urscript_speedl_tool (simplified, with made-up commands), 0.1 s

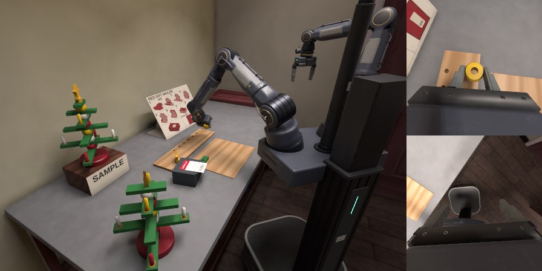R 571 280 1267, 0 100 0, 96 0 28, 110. L 15 563 1247, 30 73 61, 89 0 -45, 39. Base. Camera 656, -1 45 89, 100 1 0

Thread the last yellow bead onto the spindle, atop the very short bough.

right: speedl(in_tool([0.001, -0.004, 0.000, 0.00, 0.00, 0.00]), a=5)
right: rq_move(0)
left: speedl(in_tool([-0.107, 0.092, -0.201, -0.51, 0.00, 0.56]), a=5)
left: rq_move(188)
set_base([0.000, 0.000, 0.00])
